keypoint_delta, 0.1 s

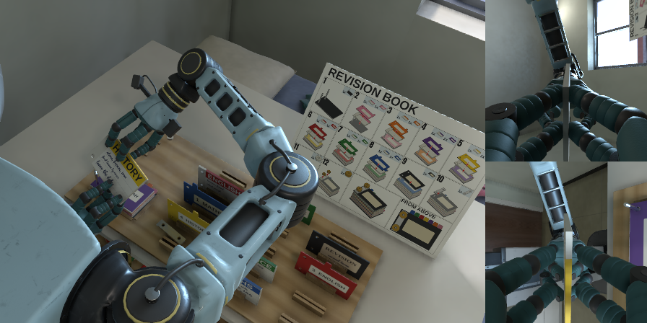R -176 688 588, -67 63 -39, 35 74 58, 17, tips 19 -16 131, 19 17 131, -19 16 131, -19 -16 131. L -186 745 520, 67 -63 39, 36 73 58, 0, tips 18 7 130, 19 -7 131, -19 -7 131, -19 7 131. Base. Camera 897, 7 77 64, 100 -9 0

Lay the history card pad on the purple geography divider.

R507493504t500499500i500499500m500501500r500500500 L500500500t500478487i500535474m500534475r500467476 B500500500
